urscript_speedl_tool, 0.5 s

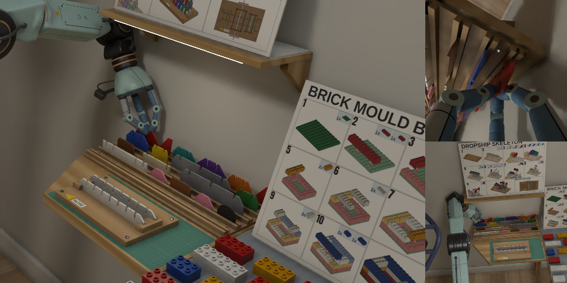R -102 510 1257, 41 87 -29, 70 -9 71, 0, tips 0 -8 145, 4 4 145, -5 5 145. Base. Camera 1322, 4 39 92, 99 -10 0

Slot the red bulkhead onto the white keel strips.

speedl(in_tool([-0.035, -0.012, -0.035, -0.31, -0.01, 0.06]), a=5)
rq_move(178)
set_thumb([0.000, 0.000, 0.000])
set_index([-0.003, 0.000, -0.001])
set_middle([0.000, 0.000, 0.000])
set_base([0.000, 0.000, 0.000])
